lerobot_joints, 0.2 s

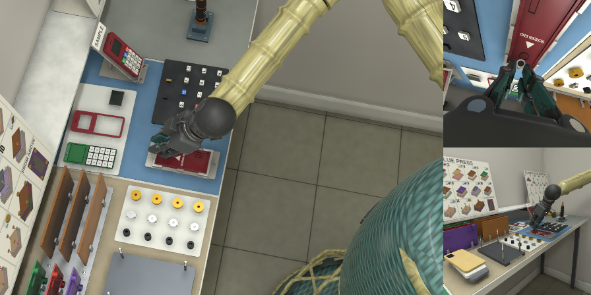R joints 97 20 70 117 57 58 -106, 659 154 854, 42 30 -86, -58 81 0, 15. Torso joints 608. Base. Camera 158 548 2245, 26 -32 -91, -70 -71 5
{"j1.pos": 97.5, "j2.pos": 20.4, "j3.pos": 69.6, "j4.pos": 116.6, "j5.pos": 56.7, "j6.pos": 58.4, "j7.pos": -106.3, "grip.pos": 13, "t1.pos": 608.4, "forward.pos": 0.0, "left.pos": 0.0, "turn_left.pos": 0.0}

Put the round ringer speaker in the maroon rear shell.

{"j1.pos": 96.7, "j2.pos": 20.4, "j3.pos": 69.7, "j4.pos": 117.0, "j5.pos": 55.2, "j6.pos": 58.2, "j7.pos": -105.5, "grip.pos": 7, "t1.pos": 609.0, "forward.pos": -0.1, "left.pos": 0.0, "turn_left.pos": 0.0}
